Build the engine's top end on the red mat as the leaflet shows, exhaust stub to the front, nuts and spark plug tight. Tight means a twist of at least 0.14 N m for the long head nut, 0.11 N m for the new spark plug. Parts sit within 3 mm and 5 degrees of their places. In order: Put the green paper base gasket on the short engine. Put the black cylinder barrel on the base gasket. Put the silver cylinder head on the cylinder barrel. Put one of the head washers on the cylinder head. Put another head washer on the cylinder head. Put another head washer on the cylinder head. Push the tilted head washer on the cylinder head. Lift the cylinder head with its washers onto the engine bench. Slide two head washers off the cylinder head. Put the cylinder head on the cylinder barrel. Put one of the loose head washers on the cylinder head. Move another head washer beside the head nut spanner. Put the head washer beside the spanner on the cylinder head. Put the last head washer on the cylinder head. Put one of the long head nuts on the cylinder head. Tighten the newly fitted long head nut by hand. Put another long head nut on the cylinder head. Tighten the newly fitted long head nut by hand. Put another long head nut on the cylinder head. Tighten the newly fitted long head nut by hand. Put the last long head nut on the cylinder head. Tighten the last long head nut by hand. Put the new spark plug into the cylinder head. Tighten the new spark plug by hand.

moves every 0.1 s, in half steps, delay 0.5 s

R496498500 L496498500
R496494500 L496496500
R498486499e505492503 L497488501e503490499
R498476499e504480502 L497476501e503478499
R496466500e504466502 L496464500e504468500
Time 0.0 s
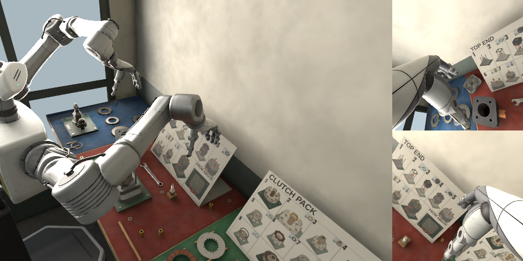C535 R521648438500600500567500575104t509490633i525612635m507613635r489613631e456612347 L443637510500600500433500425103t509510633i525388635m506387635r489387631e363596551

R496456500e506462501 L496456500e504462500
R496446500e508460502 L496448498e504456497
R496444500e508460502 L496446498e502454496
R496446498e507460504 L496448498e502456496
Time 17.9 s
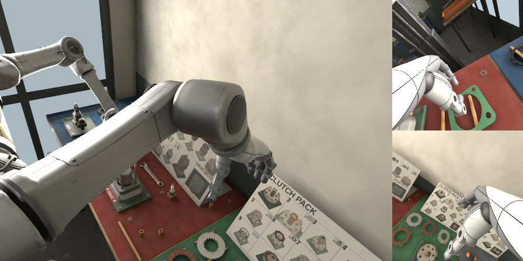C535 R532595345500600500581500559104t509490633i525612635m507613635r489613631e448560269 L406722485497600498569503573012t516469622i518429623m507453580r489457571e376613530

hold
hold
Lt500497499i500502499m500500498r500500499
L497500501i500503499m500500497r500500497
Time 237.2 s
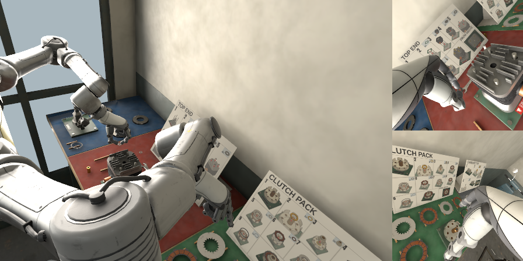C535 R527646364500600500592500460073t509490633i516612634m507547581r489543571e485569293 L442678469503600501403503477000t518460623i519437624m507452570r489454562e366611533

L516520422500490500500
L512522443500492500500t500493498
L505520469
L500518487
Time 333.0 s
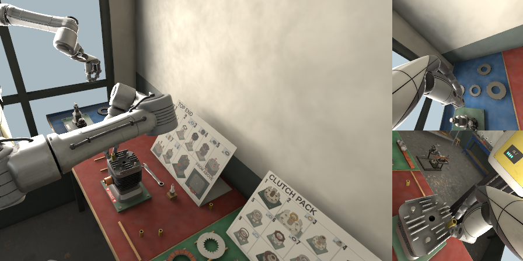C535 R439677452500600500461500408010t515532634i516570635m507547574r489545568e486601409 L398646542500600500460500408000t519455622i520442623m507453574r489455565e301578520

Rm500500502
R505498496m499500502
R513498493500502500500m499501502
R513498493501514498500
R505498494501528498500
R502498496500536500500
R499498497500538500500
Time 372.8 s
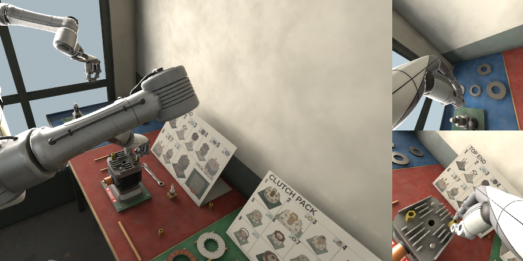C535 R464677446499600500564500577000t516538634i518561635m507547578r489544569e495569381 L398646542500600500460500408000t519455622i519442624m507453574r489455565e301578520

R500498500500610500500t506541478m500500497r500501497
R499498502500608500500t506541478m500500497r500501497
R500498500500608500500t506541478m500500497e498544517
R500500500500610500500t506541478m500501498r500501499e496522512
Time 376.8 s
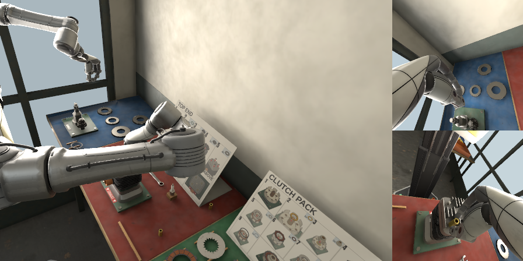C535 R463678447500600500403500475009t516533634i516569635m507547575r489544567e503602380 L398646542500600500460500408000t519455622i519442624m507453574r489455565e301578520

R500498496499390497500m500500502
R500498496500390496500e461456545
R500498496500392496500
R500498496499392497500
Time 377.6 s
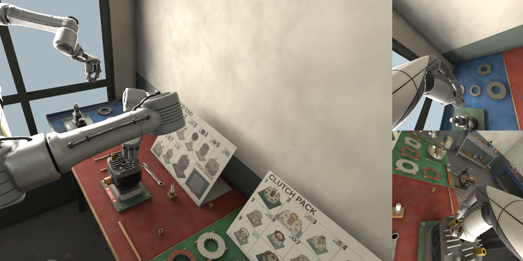C535 R463678446500600500515500401008t516533634i516568636m507547580r489543571e489594403 L398646542500600500460500408000t519455622i519442624m507453574r489455565e301578520

R501498498501392498500
R502496496503392499500e515452454
R500496496502390501500
R500496496502390501500
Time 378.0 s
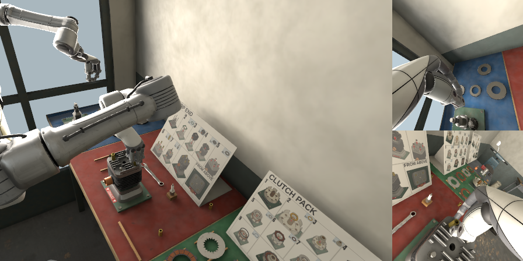C535 R463678446500600500586500448008t516533634i516568635m507547580r489543571e486582403 L398646542500600500460500408000t519455622i519442624m507453574r489455565e301578520

R500498496502392501500
R500498496502392501500e528470415
R499496497502398501500
R499496497501434503500
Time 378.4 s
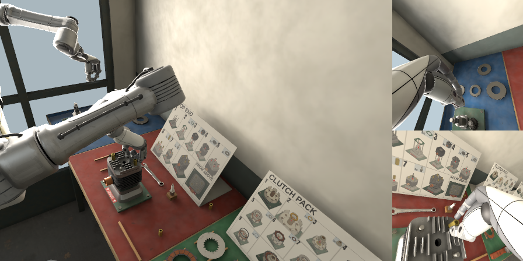C535 R463678446500600500597500523008t516533634i516568635m507547580r489543571e489573394 L398646542500600500460500408000t519455622i519442624m507453574r489455565e301578520

R500496496501474503500
hold
hold
Rt500502500i500498500
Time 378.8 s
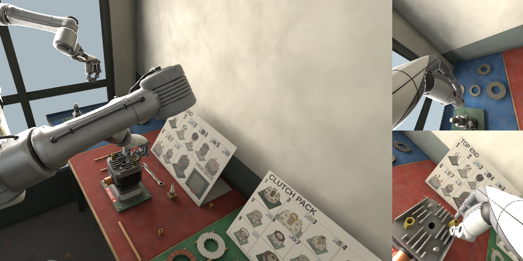C535 R464678446501600500553500585008t516533634i516568635m507547580r489543571e495567379 L398646542500600500460500408000t519455622i519442624m507453574r489455565e301578520

R499500497502502501500t501506500i501495500
hold
R499498497500506500500t501505500i501495500
R499498497500526500500t500500499i500495500
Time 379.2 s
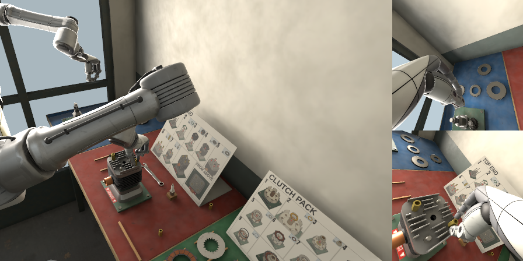C535 R463678446500600500535500594008t516533634i516568635m507547580r489543571e495566376 L397646542500600500460500408000t519455622i519442624m507453574r489455565e301578520

R499498497500550500500t500504499i500496499
R497500496500578500500t501511496i501491496m500500498r500501498e487528559
R497500496501602498500t502518494i503485494m500500496r500500497
R497498496499614497500t502519494i503484494r500500497e465534592
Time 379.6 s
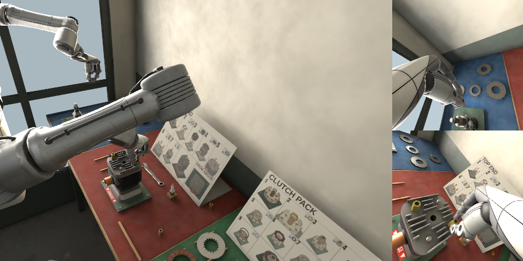C535 R464678446500600500536500593002t516537635i517564636m507547580r489543571e495566376 L398646542500600500460500408000t519455622i519442624m507453574r489455565e301578520

R496498498499616497500t502518494m500500497r500500497
R498498499499616497500t502518494m500500497r500500497
R498498499499616497500t502518494i502485494m500500497r500500497
R498500499500616500500t502518494m500500497r500500497e479548550
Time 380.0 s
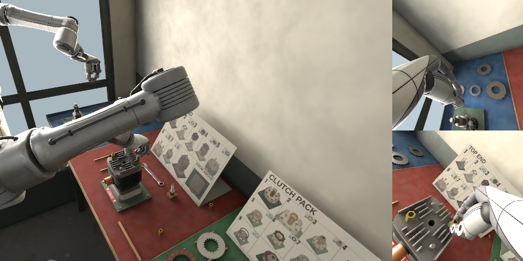C535 R464678446499600500571500570001t516538634i517562635m507547579r489544570e493571386 L398646542500600500460500408000t519455622i519442624m507453574r489455565e301578520

R500500500500616500500t502518494m500500497r500501497
R500498500500616500500t502518494m500500497r500501497
R500498500500616500500t502517494m500500497r500501497e503550511
R502500501500616500500t502517494m500500497r500501498e502528505
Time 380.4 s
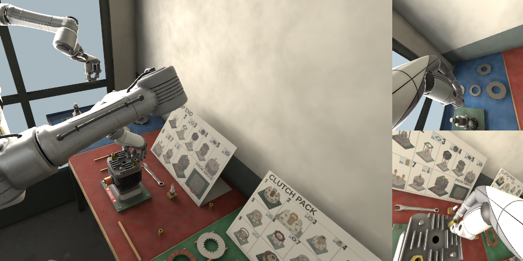C535 R463678446500600501600500505000t516538634i518562635m507547575r489544567e489577398 L397646542500600500460500408000t519455622i519442624m507453574r489455565e301578520

R503500499500616500500t502517494m500501498
R503498499501616498500t502517494m500501498r500502499
R503498499500616500500t502517494
R504498497502618501500t502516494e539534451
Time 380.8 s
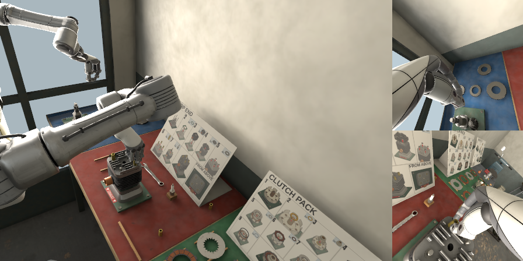C535 R463678446501600500564500423000t517539634i518562635m507547571r489545562e487589405 L397646542500600500460500408000t519455622i519442624m507453574r489455565e301578520

R504498497502618501500t502516494
R504500497503616499500t502516494e548532421
R504498497502616501500t501516495
R503498495502618501500t501516495
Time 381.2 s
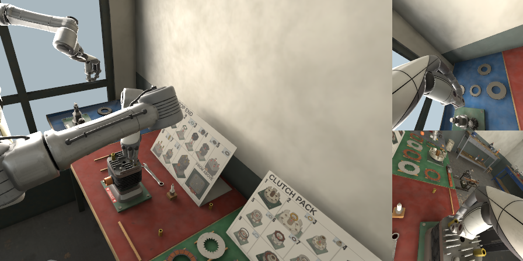C535 R462678446501600499497499400000t517539634i518563635m507548568r489546561e489593403 L397646542500600500460500408000t519455622i519442624m507453574r489455565e301578520

R503498495502610501500t501516495
R502498496502572501500t502516494
Rt502516494
Rt501516494i502483493
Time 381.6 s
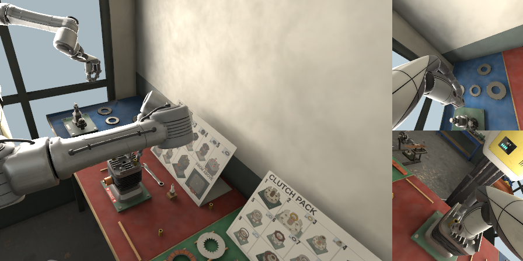C535 R463678447502600499418500443000t517539634i518563635m507548568r489547560e501601386 L398646542500600500460500408000t519455622i519442624m507453574r489455565e301578520

Rt502516494
R500498496502500501500t502516495
Rt502516494i503484494
Rt501508497i502492497
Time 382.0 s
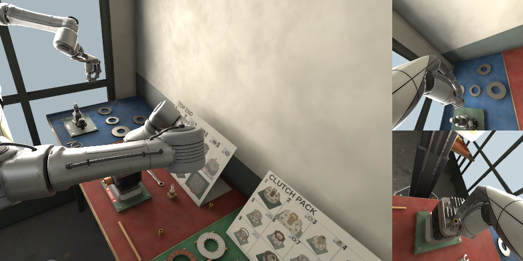C535 R463678447501600498400501501000t517539634i518563635m507548568r489547560e505601373 L398646542500600500460500408000t519455622i519442624m507453574r489455565e301578520

Rt500501500i500499500
R500498496500486500500t500499500i499500500
R500498496500464500500i499500500
R499498497500436500500t500499500i500500499
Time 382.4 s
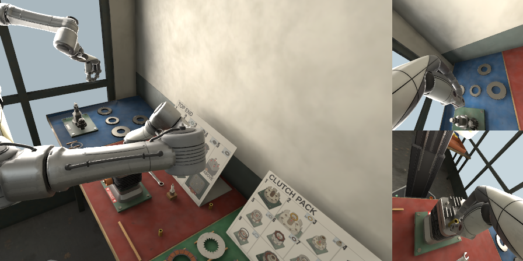C535 R463678447500600499400500502000t517539634i517562635m507548568r489547560e506601372 L398646542500600500460500408000t519455622i519442624m507453574r489455565e301578520

R498498499500412500500t500499500i500501499
R498500499500396500500t500496500i500503499
R496500498498390499500i500503500e453486595
R497498496499390497500
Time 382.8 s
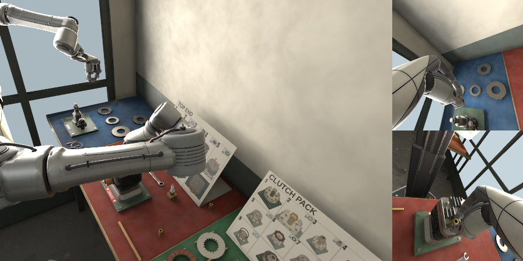C535 R463678447500600499400500498002t516538634i517564636m507548568r489547560e505601373 L398646542500600500460500408000t519455622i519442624m507453574r489455565e301578520

R498498495499390497500m500500502r500499502
R498498495499390497500t500499500m500499505r500498506
R497496496499388497500r500497507
R497498496499388497500m500499508r500498507
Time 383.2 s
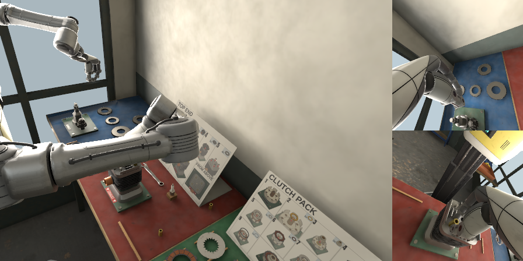C535 R463678447499600500423499436006t516535634i517567635m507548568r489547560e498601391 L398646542500600500460500408000t519455622i519442624m507453574r489455565e301577520

R499498497499388497500m500500505r500499505e470456527 Lt500499499
R500498496498412499500m500501504
R499498497498454499500m500500502r500500502
R499498497m500500502
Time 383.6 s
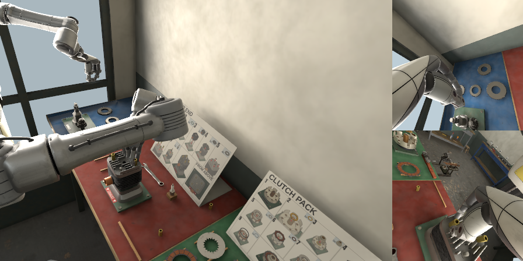C535 R463678446500600500491500400009t516533634i517569635m507547571r489545564e490595402 L398646542500600500460500408000t519455622i519442624m507453574r489455565e301577520

Rm500500502
Rm500500502
R499496497t501503500i500498500
R500494496t501504500i500496500
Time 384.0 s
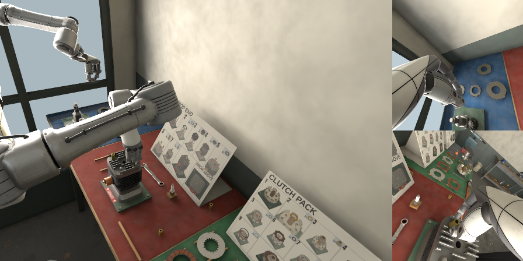C535 R463678446500600499556499417009t516533634i517569635m507547577r489544570e486588405 L397646542500600500460500408000t519456621i519443623m507453574r489455565e301578520

Rt501504500i500496500 Lt501498500
Rt500504500i500496500
Rt500504500i500496500
Rt500499500i501496500
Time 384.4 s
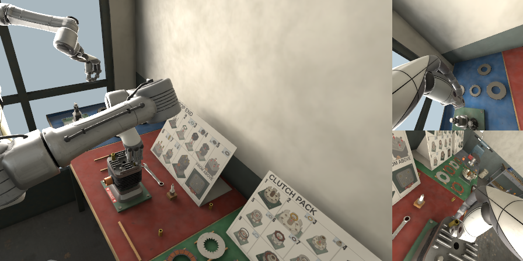C535 R463678446501600499557499418009t516533634i517569635m507547579r489544571e486588406 L398646542500600500460500408000t519456621i519443623m507453574r489455565e301578520

Rt500501500i500499500
Rt502516494i503485494m500500499r500500499
Rt504532486i505471486m500500497r500500497
Rt506542478i508462477m500500496
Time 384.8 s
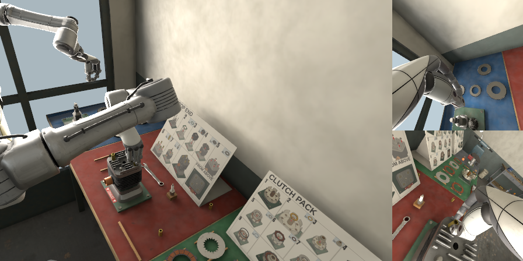C535 R463678446501600499557499418003t516537634i517564635m507547580r489544571e486588406 L398646542500600500460500408000t519456622i519443623m507453574r489455565e301578520

R499498497503510499500t505540479r500500497
R499498497503528499500t505540479m500500497r500500497
R499498497500542500500t505540479m500500497r500500497
R499498497500546500500t505540479m500500497r500500497
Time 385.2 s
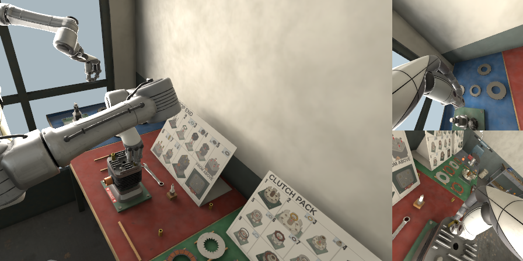C535 R463678446501600499557499418000t517538634i518562635m507547579r489544570e486588406 L398646542500600500460500408000t519456622i519443623m507453574r489455565e301578520

R499498497500546500500t505540479m500500497r500501497
R500498496502546501500t505540479m500500497r500501497
R500498496502546501500t505540479m500500497r500501497
R500498496500544500500t505540479m500500497r500501498
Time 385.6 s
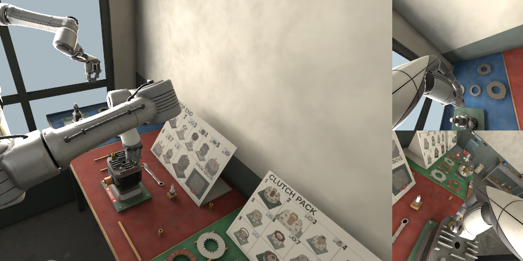C535 R463678446501600500542499409000t517539634i518561635m507547574r489544566e487590405 L398646542500600500460500408000t519456622i519443623m507453574r489455565e301578520

R500498496500536500500t505540479m500501497
Rt506540479r500501499
Rt506540479 Lt501497499
Rt506540479r500501499
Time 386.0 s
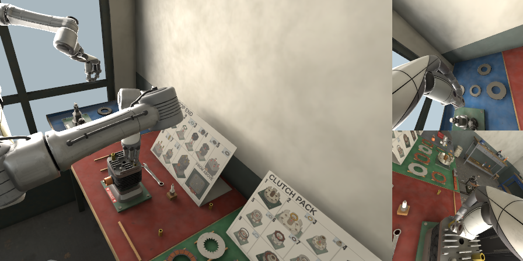C535 R463678446501600500515499401000t517539634i518561635m507547571r489545563e488593404 L398646542500600500460500408000t519456622i519443623m507453574r489455565e301578520

Rt506540478
R499498497500516500500t506540478
R499498497500546500500t506540478e512512486
R500498496500550500500t506540479
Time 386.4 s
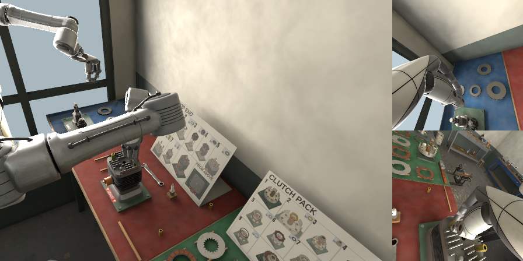C535 R463678446501600499495499400000t517539634i518561635m507548568r489546560e490596402 L398646542500600500460500408000t519455622i519443623m507453574r489455565e301578520

R500498496502530501500t505539479
Rt506540479
Rt506540479 Lt501498499
Rt506540479
Rt506540479
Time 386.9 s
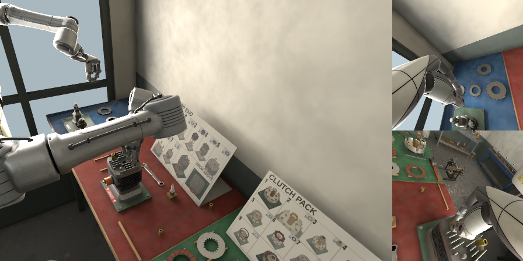C535 R463678446501600499472499404000t517539634i518561635m507548568r489547560e492597400 L398646542500600500460500408000t519455622i519442624m507453574r489455565e301577520

Rt506540479
R500496496t506540479
Rt506540479
Rt506540479
Rt506540479
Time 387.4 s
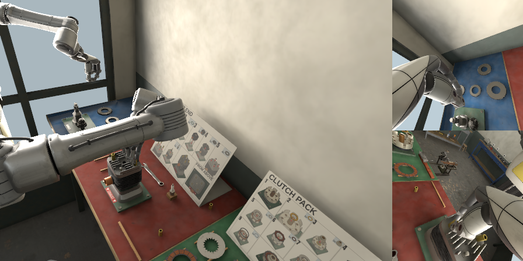C535 R463678446500600499468500405000t517539634i518561635m507548568r489547560e493597399 L398646542500600500460500408000t519455622i519442624m507453574r489455565e301577520

Rt506540479
R500496496500506500500t506540479
R500496496500530500500t506540479
R500498496501552498500t506540479
R503496495500542500500t506540479
R501496494500520500500t506540479 Lt500499500
Rt506540478
Rt506540478
R500496496500506500500t506540478
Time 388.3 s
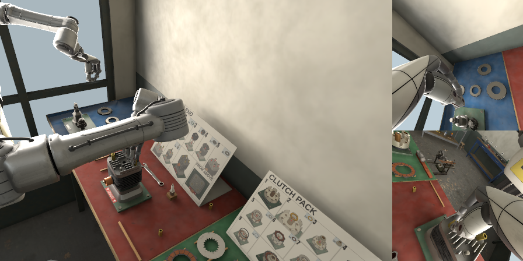C535 R463678446501600499461499408000t517539634i518561635m507548568r489547560e494598397 L398646542500600500460500408000t519455622i519442624m507453574r489455565e301577520

R500496496500530500500t506540478
R500496496502552501500t506540478
R501496494502542501500t506540479
R501496494500520500500t506540479
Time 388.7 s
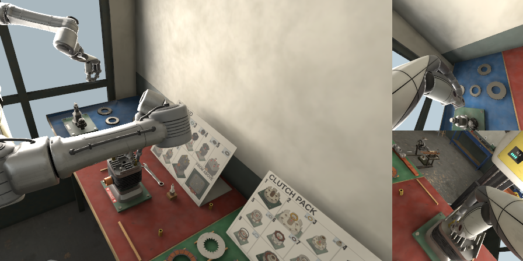C535 R463678446501600499444500417000t517539634i518561635m507548568r489547560e496599394 L397646542500600500460500408000t519456622i519442624m507453574r489455565e301577520

Rt506540478
Rt506540478
R501496494502506501500t506540478
R501496494502530501500t506540478
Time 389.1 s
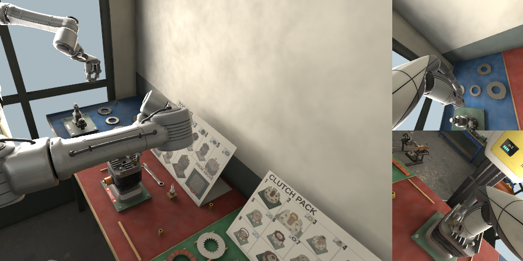C535 R463678446501600499426500432000t517539634i518561635m507548568r489547560e499601389 L398646542500600500460500408000t519456622i519442624m507453574r489455565e301577520

R501496494501554498500t506540478
R501496494500544500500t506540478 Lt501498499
Rt506540478
Rt506540478
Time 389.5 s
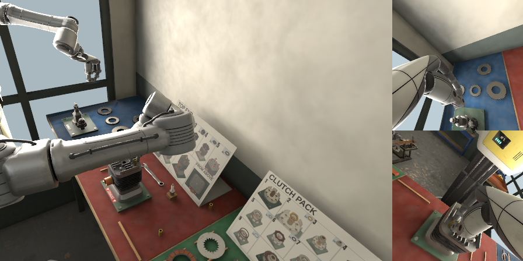C535 R463678446501600499424500435000t517539634i518561635m507548568r489547560e499601389 L397646542500600500460500408000t519456622i519442624m507453574r489455565e301577520

Rt506540478
R500496496500506500500t506540478
R500496496501532498500t506540478e508496477
R500496496501554498500t506540478 Le505508503
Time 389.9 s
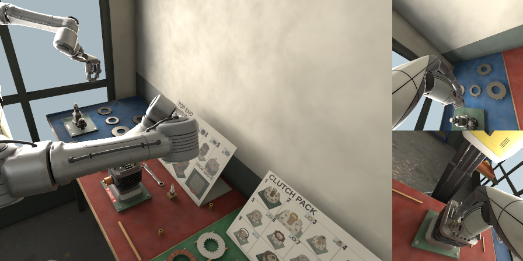C535 R463678446501600499410500456000t517539634i518561635m507548568r489547560e502602383 L398646542500600500460500408000t519456622i519442624m507453574r489455565e301577520

R500496496502544501500t506540479
Rt506540478
Rt506540478
Rt506537479
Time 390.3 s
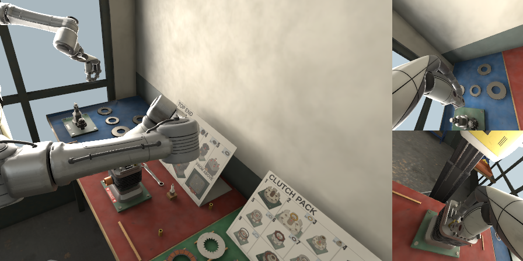C535 R463678446500600499409500458000t517539634i518561635m507548568r489547560e502602383 L398646542500600500460500408000t519456622i519442623m507453574r489455565e301577520

R496498503500500500500t504534481i507467479
Rt504534481
Rt504534481
Rt504534481i507466479
